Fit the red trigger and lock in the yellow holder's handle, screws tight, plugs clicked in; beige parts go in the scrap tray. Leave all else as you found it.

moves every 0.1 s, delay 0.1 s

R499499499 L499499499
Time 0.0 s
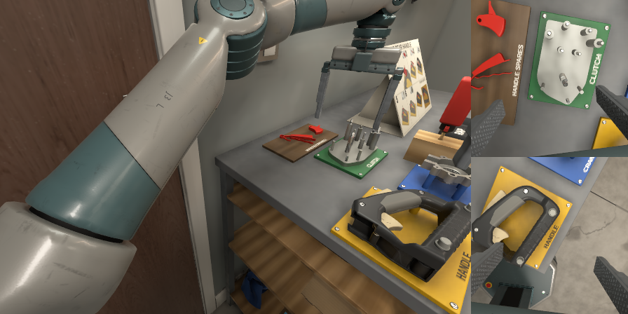C532 R592543302499600500586501449128e632490229 L572559382500600500586500449128e497506343 E531533

E491502
E468507
E434514
E400521
E373526
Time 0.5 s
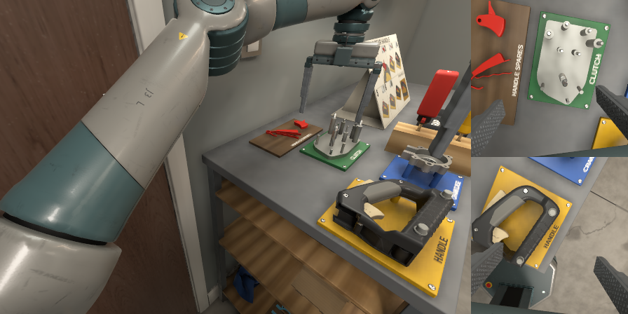C534 R580542315499600500593501462128e630489248 L548558391500600500593500462128e480505341 E522534

E360529
E362528
R499499499 E379525
E409519
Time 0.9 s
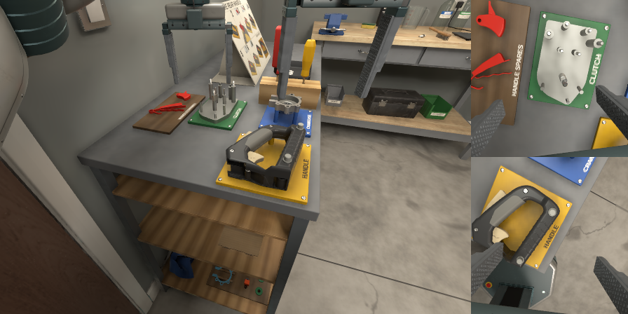C541 R521540344499600500599501517128e600487315 L454555392500600500599500517128e423503314 E490541

hold
hold
hold
hold
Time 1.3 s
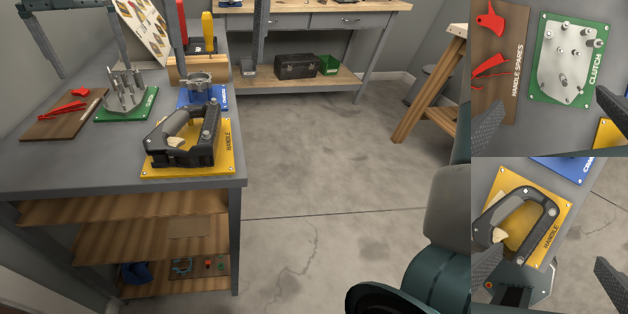C544 R493539346499600499591501540128e576486337 L416554376500600500591500541128e405502293 E476544

hold
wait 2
L500488497
L501477495
L506469489
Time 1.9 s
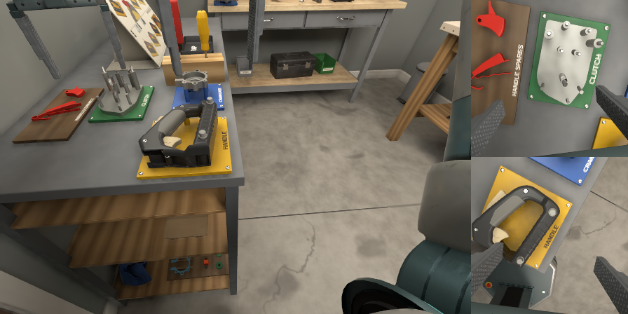C544 R492539346499600499591501541128e575486337 L416553376500600500591500541128e405501293 E476544

L511469480
L517475471
L520482465e484476474
L520490467e485480476
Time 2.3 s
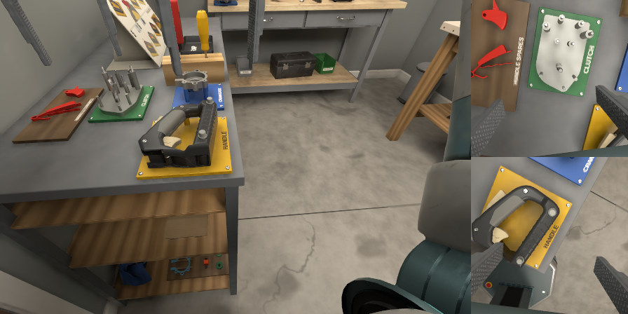C544 R492539346499600499591501541128e575486337 L419544370500600500591500541128e403494287 E476544

L516494473
L510497483
hold
hold
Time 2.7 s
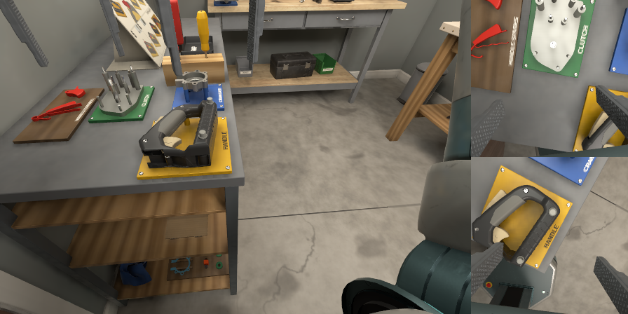C544 R492539346499600499591501541128e575486337 L424542362500600500591500541128e400490282 E476544

hold
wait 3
L500498498
L499498497
hold
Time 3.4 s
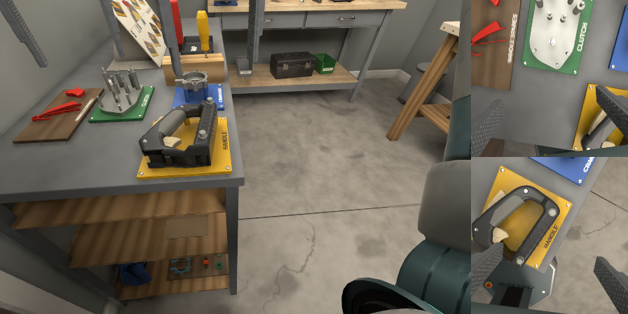C544 R492539346499600499591501541128e575486337 L424542362500600500591500541128e400490282 E476544

hold
hold
L500499499
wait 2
B499496505
B498490513
